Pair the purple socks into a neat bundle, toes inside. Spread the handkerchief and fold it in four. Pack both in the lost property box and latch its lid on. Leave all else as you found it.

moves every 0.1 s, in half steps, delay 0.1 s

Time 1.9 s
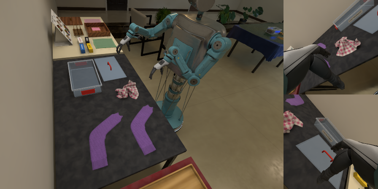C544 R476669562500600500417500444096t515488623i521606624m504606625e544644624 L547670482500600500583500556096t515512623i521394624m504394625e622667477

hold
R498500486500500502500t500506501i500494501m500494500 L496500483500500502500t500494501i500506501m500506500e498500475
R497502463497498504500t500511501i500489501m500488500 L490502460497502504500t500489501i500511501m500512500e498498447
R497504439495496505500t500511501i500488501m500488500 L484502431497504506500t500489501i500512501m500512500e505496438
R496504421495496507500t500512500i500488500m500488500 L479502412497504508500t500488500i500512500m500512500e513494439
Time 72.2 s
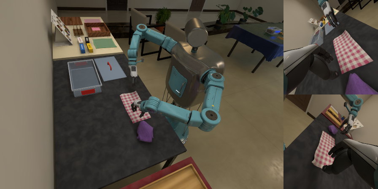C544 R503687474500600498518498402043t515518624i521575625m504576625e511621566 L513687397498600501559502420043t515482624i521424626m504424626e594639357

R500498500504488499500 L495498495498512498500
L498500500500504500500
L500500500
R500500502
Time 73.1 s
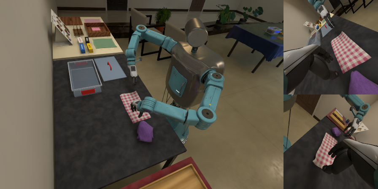C544 R503687475500600500523500403043t515518624i521575625m504576625e511622565 L512687397499600501555501416043t515482624i521424626m504424626e592639358

hold
hold
R509510479500496500500t500495500i500505500m500505500 L493510523500502500500t500505500i500495500m500495500e485496508
R521520457500492500500t500490500i500510500m500510500 L483520546498506500500t500510500i500491500m500490500
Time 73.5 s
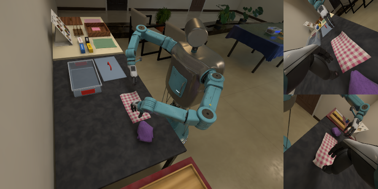C544 R505688472500600500525500403047t515516625i521578625m504578626e510622564 L511688399500600501554501416047t515484624i521422626m504422626e591639358

R531528438500488500500 L476528567498508500500t500509500
R537532427500488500500e477506426 L472534581500510500500
R542536419500486500500e479506412 L470536591500512500500
R543538417500486500500e483514407 L468538590500510500500
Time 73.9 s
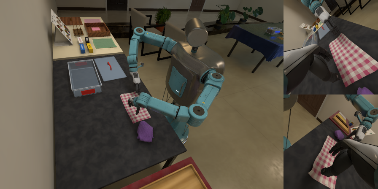C544 R512694458500600500532500405062t515508624i521585625m504585625e505623548 L506695414500600500548500412061t515491624i521416626m504415626e581642366

R540542421498486500500e489524411 L471542585500510500500
R534544432498488502500 L475546573500508500500
R525548451500490502500 L482548556500506500500
R517548468 L489546537500504502500
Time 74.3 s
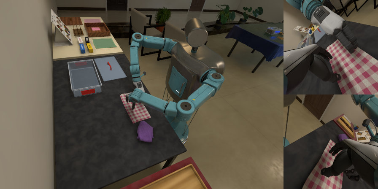C544 R519704444500600500541500409062t515508624i521585625m504585625e504629531 L500704430501600500543499410061t515492624i521415626m504415626e571647376

R509542483 L495542518
R503534494 L499536506
R500524500 L498526500500500500500e497506506
R500516502 L500518500
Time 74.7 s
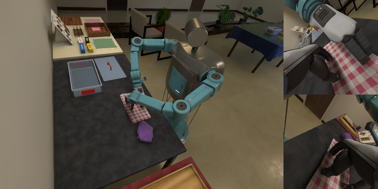C544 R520711442500600500542500409062t515508624i521585625m504585625e504634528 L500712432500600500542500409061t515492624i521415626m505415625e570651379

R498508502500498500500
Li500499500
L500508498
hold
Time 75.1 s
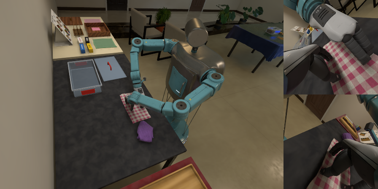C544 R520711442500600499542499409062t515508624i521585625m504585625e504635528 L500712432499600500542500409061t515492624i521416626m504415625e570651379

Rt500501500m501501501 Li501498499m499499500
Rt500506500i500495500m500495500 Lt500494500i500504499m500505500
Li500505500
Ri500495500 Li500506500
Rt500505500i500495500m500495500 Lt500495500i500505500m500505500
Ri500495500 Lt500495500i500505500
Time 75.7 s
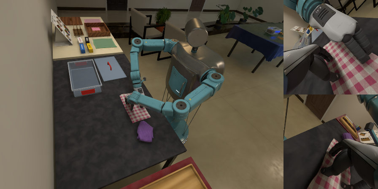C544 R520711442500600499542500409055t515511624i521581625m504581625e504635528 L499712432500600500542500409053t515488624i521420625m504419625e570651379

R500506502t500505500i500495500m500495500 Li500505500m500504500
Ri500495500m500496500 Lt500496500i500505500m500504500
Rt500505500i500495500m500496500 Lt500496500m500504500
Rt500505500i500495500m500496500 Lt500495500i500504500m500504500
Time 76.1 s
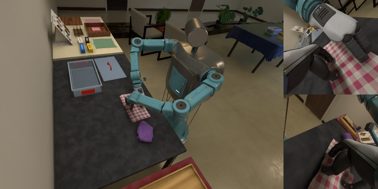C544 R520711442500600500542500409046t515514624i521575625m504575625e504635528 L499712432500600500542500409045t515485624i521425625m504424625e570651379

Rt500505500i500496500m500496500 Li500504500m500504501
Rt500505500i500496500m500496500 Lt501495500i500504500m500504501
R500508502t500505500i500496500m500496500 Lt501495500i500504500m500504500
Rt500505500i500496500m500496500 Lt500495500i500504500m500505500
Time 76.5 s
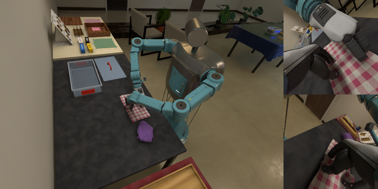C544 R520711442500600500542500409038t515518624i521571625m504570625e504635528 L499712432500600500542500409037t515481624i521429625m504429625e570651379

Rt500505500i500496500m500496500 Lt500495500i500504500m500505500
R498506502t500506500i500496500m500496500 Lt500495500i500504500
Ri500496500m500496500 Lt500495500i500504500m500504500
Rt501506500i500496500m500496500 Lt500495500i500504500m500504500
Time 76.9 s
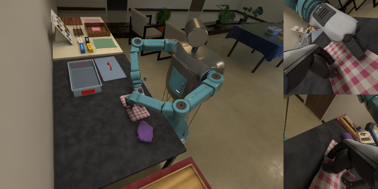C544 R520711442500600500542500409029t515522625i521566625m504566625e504634528 L500712432500600500542500409028t515477625i521434625m504434625e570650379

R500508502t500506500i500495500m500496500 Lt500494500i500504500m500504500
Rt500506499i500495500m500496500 Lt501494500i500504500m500504500
Rt500507499i500495500m500496500 Lt501494499i500504500m500504500
R498506502t501506500i500495500m500496500 Lt501494499i500504500m500504500
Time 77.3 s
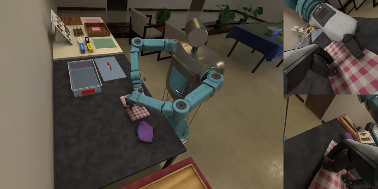C544 R520711442500600500542500409019t514527624i521561625m504561625e504635528 L500712432500600499542500409019t514473625i521438625m504439625e570650379

Ri500495500m500496500 Lt501494500i500505500m500504500
R499508504t501504500i500495500m500496500 Lt500496500i500505500m500504500
Rt500505500i500494500m500495500 Lt500496500i500505500m500504500
Rt500506500i500494500m500495500 Lt500494500i500505500m500505500
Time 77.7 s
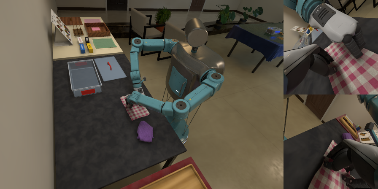C544 R520711441500600499542500409010t515531625i521557626m504556625e504635528 L499712432500600500542500409009t515468625i521443626m505444625e570651379

R497508504t500506500i500493499m500495500 Li500506500m500505500
R497508504t501507500i500492498m500495500 Lt500494500i500506500m500505500
Rm500495500 Lt500493500i500507499m500505500
Rt501508498i500494498m500497499 Lt500493499i500506498m500505500
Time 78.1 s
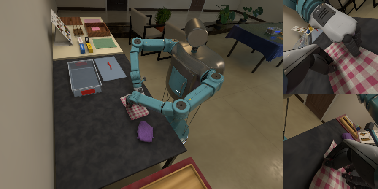C544 R520711442500600500542500409002t514535626i521551626m504551626e504635528 L500711432500600500542500409000t515464626i521448626m504449626e570650379

R500508502t502521493i499486495m501493497 Lt501486496i499510497m500504498
Rt504531487i497480491m501489494 Lt502475490i498517493m500508496
Rt504534485i496478490m501488494 L501508496t503467484i497523489m501511493
Lm501511494
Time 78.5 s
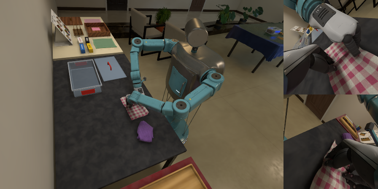C544 R520711442499600500542500409000t514535626i523549625m503551626e504634528 L500711432500600500542500409000t515463626i520450626m504450626e570650379

R497506504 Lt504467485
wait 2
Rt505534485
R500504502 L502504498
R500492502 L502492498
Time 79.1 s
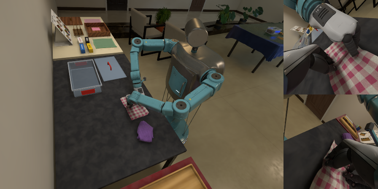C544 R520711442500600500542500409000t514535625i522549625m502551626e504634528 L500711432500600500542500409000t516463625i521450625m507451625e570650379

R498476502 L500476498
R500460502 L500458498
R502450498 L503446496
R503446490 L506446489
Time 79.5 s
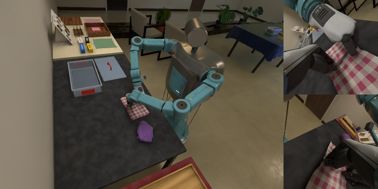C544 R520705442500600500542500409000t514535625i522548625m502550626e504630530 L500705432500600499542500409000t516463625i521450625m507451625e570647377

R507450481500502500500e502468484 L507448479500500502500
R511454467e504468470 L511456465500498502500
R517460456500502502500e508470463 L514460458499496504500
R518464448e509478455 L517464452499496504500
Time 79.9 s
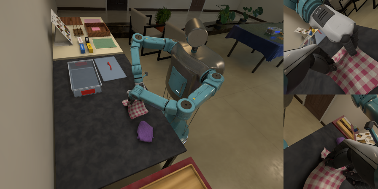C544 R522695437500600500541500409000t514535625i522548625m502550626e505624525 L502695426499600499543500410000t516463625i521450625m507451625e575642371

R518466446e511480451 L518464448497496504500
R518466446498502502500 L518466446497496504500
R518464444 L518466446499496504500
R520466444 L520466446499496504500e537480469
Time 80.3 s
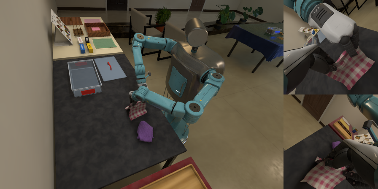C544 R526686424498600499540500408000t514535625i522548625m502550626e508620514 L506686414495600498546501411000t516463625i521450625m507451625e582638364

R518466444500502502500 L520466448499496504500
R518468448499502504500 L517468450497496504500
R517468450 L517470452498496502500
R514474458498500502500e520486462 L514474458500496502500
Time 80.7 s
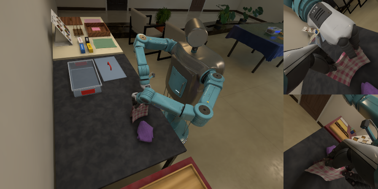C544 R530680414497600499540500408000t514535625i522548625m502550626e512617504 L510680404492600497549501413000t516463625i521450625m507451625e590635359

R511480467 L511480467500496502500
R507488483 L507488483
hold
hold
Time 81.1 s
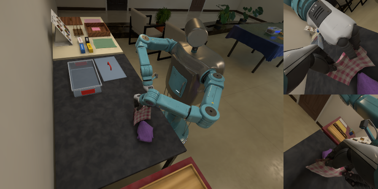C544 R532676408496600498540500408000t514535625i522548625m502550626e514616500 L512676399491600496550501414000t516463625i521450625m507451625e593634357

hold
hold
hold
hold
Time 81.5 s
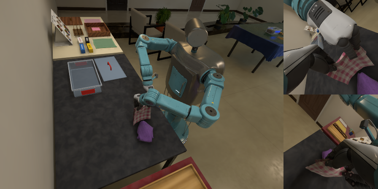C544 R532676408496600498540500408000t514535625i522548625m502550626e514616501 L512676399491600496550501414000t516463625i521450625m507451625e593634357

R495508507492502497500 L497508510494500499500
R491516519485502494500 L491516519488500496500
R485524530479500493500 L485522530483500493500
R485526536475500490500 L485526536481500493500
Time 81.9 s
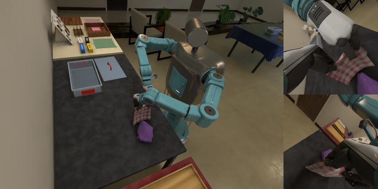C544 R531679411500599488539490408000t514535625i522548625m502550626e510619508 L510679402494599489550493414000t516463625i521450625m507451625e588633360

R484530542473500490500 L484528542481500493500
R481530546475500490500 L481528546483500493500e450488535
R478528551481500491500 L478528551487500494500
R478526555487500494500 L476526555490500497500
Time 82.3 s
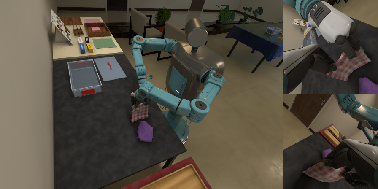C544 R527685420506596471537471412000t514535626i522548625m502550626e505631524 L506685411499597477549480415000t516463625i521450626m507451625e578631367

R475522559490498497500e495538572 L475522559494500497500
R475522561494498497500 L475520561496500499500
R475522561 L475522561
R475526561 L475524561
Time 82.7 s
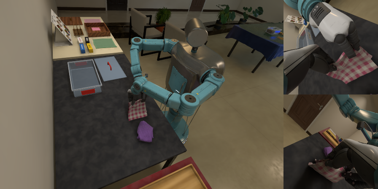C544 R522689431508594467537466414000t514535626i522548625m502550626e504638539 L501689422500596473549477416000t516463625i521450626m507451625e569633376

R475526557 L475528557
R478532555 L478532555e469510546
R478534551 L478534551
R481536548 L479534547
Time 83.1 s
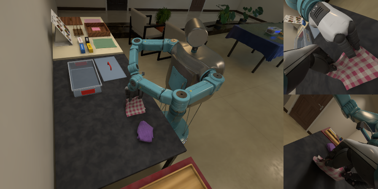C544 R516696445509594467537466414000t514535626i522548625m502550626e507645550 L496696436500596473549477416000t516463625i521450626m507451625e562635386

R482538542 L481538544
R482538538 L484538538
R485534534 L487534532
R490530529e509512520 L488530529
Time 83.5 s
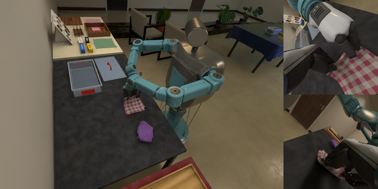C544 R513703452509594467537466413000t514535626i522548625m502550626e510650557 L492703443500596473549477416000t516463625i521450626m507451625e558640394

R491524521 L491524521
R494518513 L494518515
R497510508 L497510508
hold
